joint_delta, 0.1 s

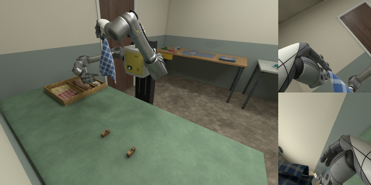R joints 64 50 -59 97 -143 -14 -36, 630 45 1074, -23 93 29, 97 24 0, 28, tips 15 29 134, 25 73 136, 7 73 135, -11 72 131. L joints 82 48 -13 71 146 -86 -36, 588 123 1326, -24 -73 -64, 21 60 -77, 0, tips 19 -52 131, 27 -61 136, 6 -51 132, -11 -53 131. Torso joints 605. Base. Camera 1113 754 1410, -72 -49 -50, -58 81 3

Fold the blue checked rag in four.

R503477499489500498496495t500506499i500497499m500498499r500498500 L500500500501500501500500t502479489i495520492m500501499r500500500 B500500500
